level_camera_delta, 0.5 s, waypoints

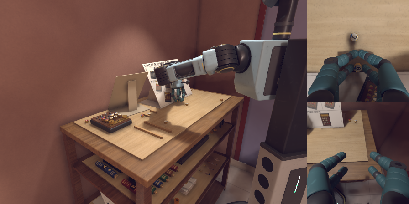R 609 269 1239, -59 61 53, 66 0 75, 49, tips 19 -32 131, 19 32 131, -19 32 131, -19 -32 131. L 172 375 1138, 15 98 -13, -64 0 -77, 0, tips 19 7 130, 19 -6 130, -19 -15 131, -19 16 131. Base. Camera 418, 0 33 95, 100 0 0

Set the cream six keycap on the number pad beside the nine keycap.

R500500500500500500499i500500500m500500500r500499500 L499459495499501501500t500497499i500503499m500507498r500493498 B500500500
